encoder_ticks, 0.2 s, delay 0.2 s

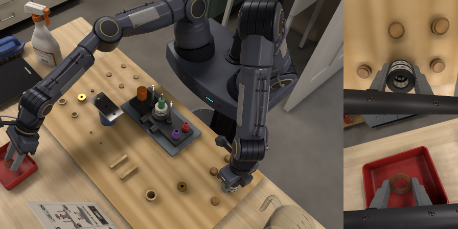R joints 5 85 43 22 -73 45 -155, 838 -162 29, 62 3 -78, -10 -99 -11, 39. L joints -28 40 -64 115 30 38 31, 381 341 35, 0 0 -100, -99 17 0, 41. Torso joints 536. Base. Camera 873 507 1014, -44 -39 -81, -73 68 6
2107,3014,2537,2303,1217,2561,289,39,1735,2506,1316,3356,2386,2485,2396,41,536,0,0,2048

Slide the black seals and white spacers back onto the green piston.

2106,3017,2539,2296,1219,2563,284,51,1735,2506,1317,3356,2386,2485,2396,33,536,0,0,2048
